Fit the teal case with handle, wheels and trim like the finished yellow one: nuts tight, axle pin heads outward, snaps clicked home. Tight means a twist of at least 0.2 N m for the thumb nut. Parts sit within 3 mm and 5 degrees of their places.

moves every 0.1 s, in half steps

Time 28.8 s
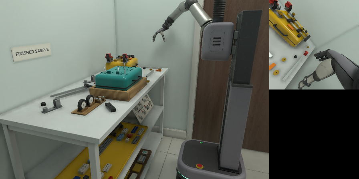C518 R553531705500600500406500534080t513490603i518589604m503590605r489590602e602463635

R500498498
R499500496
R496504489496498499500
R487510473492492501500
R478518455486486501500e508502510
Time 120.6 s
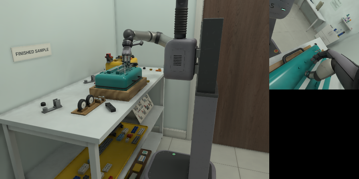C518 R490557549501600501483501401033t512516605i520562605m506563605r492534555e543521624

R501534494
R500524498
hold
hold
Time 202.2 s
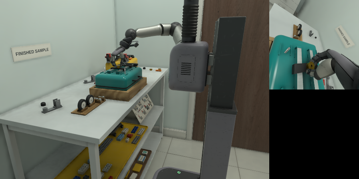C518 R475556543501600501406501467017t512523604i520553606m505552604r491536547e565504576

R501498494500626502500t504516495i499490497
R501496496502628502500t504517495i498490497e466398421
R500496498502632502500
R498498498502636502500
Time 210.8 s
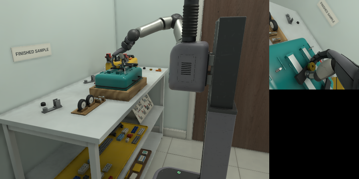C518 R475556542501600499400501508033t513516604i520563606m505562605r491534555e564496572

R499500504502374502500t500508500i500491500m500492500
R502498502500378502500t500510499i500495499m500495499r500500499
R500496500500408502500t500504500i500495500m500495500r500500501
R498496498t500506499i500496499m500497499r501500500
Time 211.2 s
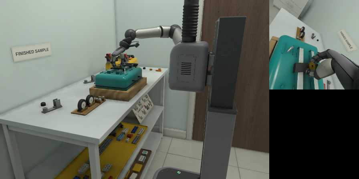C518 R475556542501600500416501445021t514522604i520556605m505556605r491534555e564510578

R496498497500478502500t500520493i499490497m500490496r500500498
Rt502532486i498485494m500485493
Rr500500497
Rt501530486
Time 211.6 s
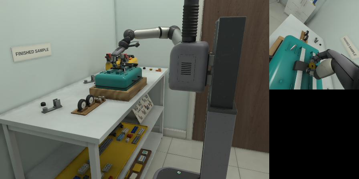C518 R475556543500600499422499438016t515524604i520552604m506554605r492534553e563511579

Rt501531485i497486495m498485493r500500498
Rr500500498
Rr500500498
hold
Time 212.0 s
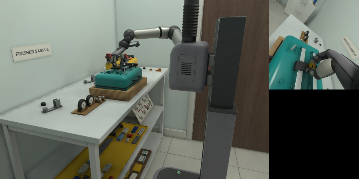C518 R475556542500600499422499437016t515525604i520553605m504554605r492534551e563511579

Rr500500498
hold
hold
R498498498502522500500t501530485r500501499
R498498498502544500500
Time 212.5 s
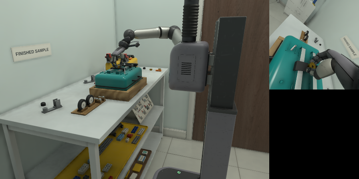C518 R475556542500600499421499439015t515525604i519552605m504554605r492534548e563511579

R498498498502562500500e519480493
R498498500502568500500
R498498500502568500500t500529486r500501499
R498498500502568500500
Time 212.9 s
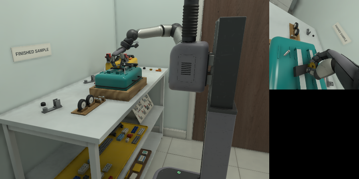C518 R475556542500600500404500471015t515525604i519553605m504554605r492535548e566506577

R498498500500568500500e496458479
R498498500500568500500t500527488i498487495m501486493
R498498500500568500500t500528487m501485493
R500498500500568500500t500525490i499488496m501486494e477454469
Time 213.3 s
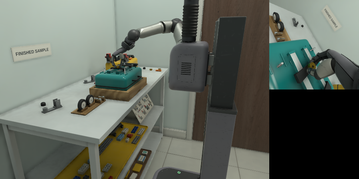C518 R475556542500600500400500509016t512525604i519552605m505555605r492536547e564499573

R500498500500570500500t502528487i499487495m500484492
R500498500500570500500t503527488i498488496m499484493
R500498498500570500500t504521492i498493497m498487494
R500498498500568500500t505523491i498492497m498486494e457460458
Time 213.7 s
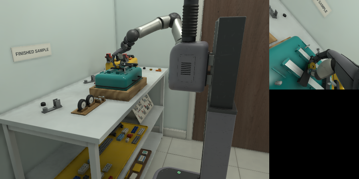C518 R474556542500600500412500547016t509525603i520551604m506556605r492536547e559491567

R502498500500568500500t506525489i498490496m498484493
R502498498500568500500t507528488i498488496m498483492
R504498499500570500500t507529486i498488495m498482491
R504496499500570500500i498487495e451478455
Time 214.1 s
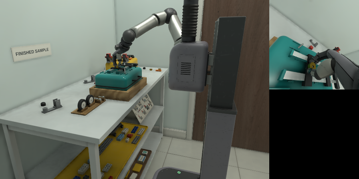C518 R474556542499600500436500577015t511526603i520552605m504556605r492536547e552485560

R505496497500570500500
R505496497500568498500
R505496497500568498500
R503496496500568500500t506529486e454496461
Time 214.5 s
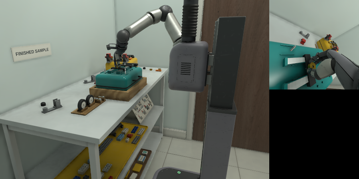C518 R474556543500600500470500596015t511526603i521551604m503556605r492536547e544482552

R503496496500570500500
R502498498500486500500
hold
hold
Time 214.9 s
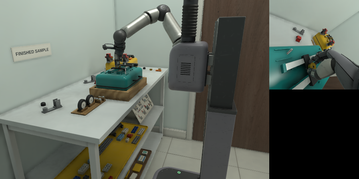C518 R474556543500600500479500598014t512526603i521550604m503555605r492536547e542482550

hold
hold
R500498498500516500500
R502498498500532500500
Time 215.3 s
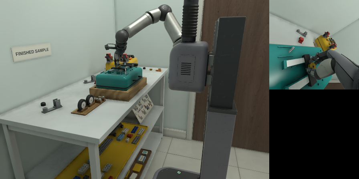C518 R474556543500600500476500597014t513526603i521551604m503555604r492536547e543482551

R500498498500544500500e469500478
R503498496500548500500
R503498496500548500500t507528487
R503498496500548500500
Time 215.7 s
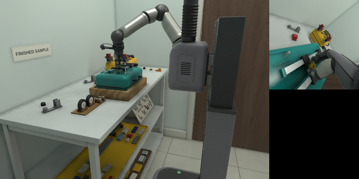C518 R474557543500600500501500600014t510526603i521550604m503556605r492536547e538482547

R503498496500540500500
R503498496500530500500e483506491
R505498495500522500500
R505498495500518500500t510528487i497489495m501481491
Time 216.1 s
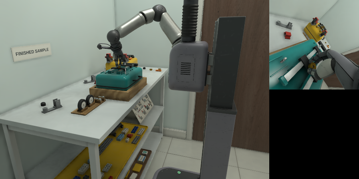C518 R474557543500600500520500598014t510526603i521550604m503557605r492536547e535483545

R503498496500498500500
hold
hold
hold
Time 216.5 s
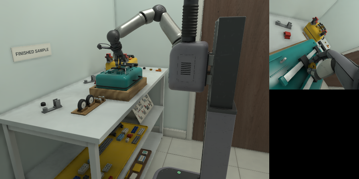C518 R474557543500600501519500598014t511526603i520550604m505557605r492536547e535483544

hold
Rt509524490i497490496m499483493
Rt504511497i499496499m500493498
Rt500499500i501500500m500501500
R503498496t500498500i501502500m500502500
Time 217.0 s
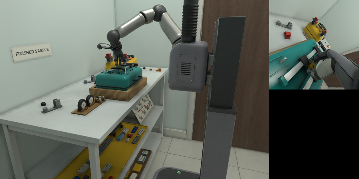C518 R474556543500600501519500598018t511525604i521551605m505558605r492536547e535483544

Rt500497500i500503500m500502500
Rt500497500i499504500m500503500
Rt501493500i500508500m500506499r500499503
Rt501494501i499509501m500505500r500499504
